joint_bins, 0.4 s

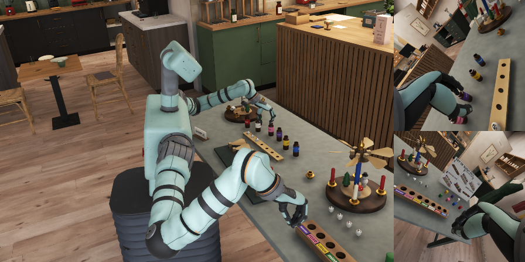R joints -20 75 67 110 125 -115 45, 320 -545 312, 0 0 -100, 100 -8 0, 0, tips 12 36 104, 18 44 105, 3 41 105. L joints 22 60 2 109 89 -91 34, 497 374 130, 0 0 -100, -96 28 0, 33, tips 13 -17 104, 18 -63 106, 3 -62 105. Torso joints 228. Base. Camera 86 -1211 928, 4 89 -45, 99 -9 -10

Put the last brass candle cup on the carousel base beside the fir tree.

128 128 128 128 128 128 128 0 128 128 128 128 128 128 128 128 128 172 104 81 133 105 110 169 106 128 128 128 128 128 128 128 128 128 128 128 128 128
